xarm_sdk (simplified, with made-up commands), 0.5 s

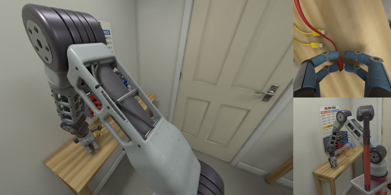R 796 126 836, 18 -12 -98, -98 2 -18, 10, tips 18 -13 130, 18 13 130, -18 13 130, -18 -16 132. Base. Camera 276 132 1414, 65 -56 -51, -65 -76 0
arm.set_servo_cartesian([796.3, 125.5, 835.7, -169.6, -6.4, -92.3])
arm.set_gripper_position(65)
arm.move_thumb(18.4, -13.1, 130.5)
arm.move_index(18.4, 12.6, 130.3)
arm.move_middle(-18.4, 12.8, 130.4)
arm.move_ring(-18.4, -16.1, 131.9)
base.move(0.0, 0.0, 0.0)

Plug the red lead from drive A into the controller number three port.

arm.set_servo_cartesian([795.6, 124.5, 832.1, -169.9, -6.8, -92.3])
arm.move_index(18.4, 12.8, 130.4)
arm.move_middle(-18.4, 13.0, 130.5)
arm.move_ring(-18.4, -14.2, 133.7)
